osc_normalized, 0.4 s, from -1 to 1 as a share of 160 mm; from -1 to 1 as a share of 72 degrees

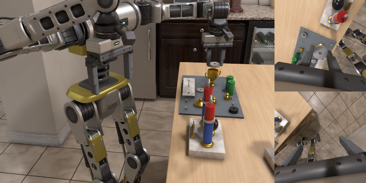R 394 -320 366, 0 0 -100, 0 -100 0, 110. L 415 235 254, -1 2 -100, -76 -64 0, 40. Camera 886 -790 668, -59 68 -44, 76 65 -3

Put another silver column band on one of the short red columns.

[0.000, 0.000, 0.000, 0.000, 0.000, 0.000, -1.00, 0.243, -0.524, 0.105, -0.005, -0.004, 0.000, 0.44]
